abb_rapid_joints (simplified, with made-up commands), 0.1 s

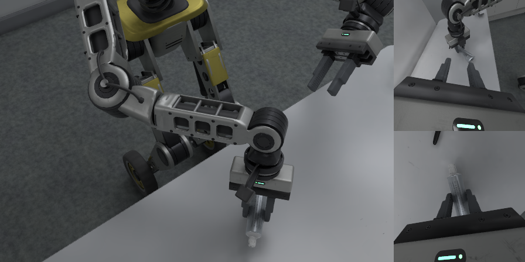R joints 65 24 -62 66 -132 91 86, 593 -203 60, 20 -14 -97, -77 -63 -7, 32. L joints 50 30 -40 97 -93 60 -64, 517 15 222, 26 -86 -44, -87 -1 -49, 40. Torso joints 350. Camera 808 -508 785, -49 36 -79, 59 80 0
T_ROB_R: MoveAbsJ [64.7,23.7,-61.6,66.5,-131.7,90.9,85.9], v10, fine, tool0;
T_ROB_R: g_MoveTo 32.0;
T_ROB_L: MoveAbsJ [49.7,30.3,-39.6,97.4,-93.0,60.4,-64.3], v10, fine, tool0;
T_ROB_L: g_MoveTo 40.0;
Set_torso [350.0];

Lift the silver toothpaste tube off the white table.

T_ROB_R: MoveAbsJ [64.9,25.7,-60.8,69.2,-127.8,90.4,77.5], v150, fine, tool0;
T_ROB_R: g_MoveTo 29.1;
T_ROB_L: MoveAbsJ [50.5,29.3,-40.3,95.7,-92.3,61.2,-67.5], v80, fine, tool0;
